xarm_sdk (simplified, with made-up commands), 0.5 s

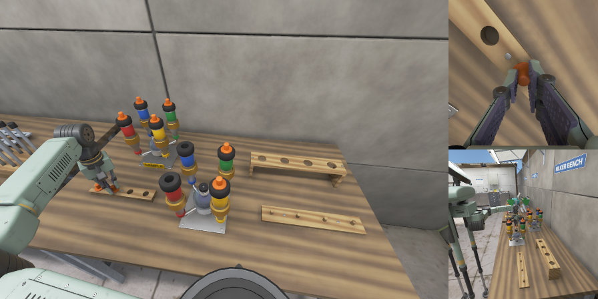R 573 494 43, 0 0 -100, -77 64 0, 13. Base. Head 8 42. Camera 239 12 591, 74 10 -67, 14 -99 0
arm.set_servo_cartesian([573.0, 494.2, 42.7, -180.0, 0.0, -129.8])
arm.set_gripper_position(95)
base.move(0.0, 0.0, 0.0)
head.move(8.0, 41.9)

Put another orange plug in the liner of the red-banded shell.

arm.set_servo_cartesian([572.0, 490.5, 88.0, -180.0, 0.0, -130.5])
arm.set_gripper_position(53)
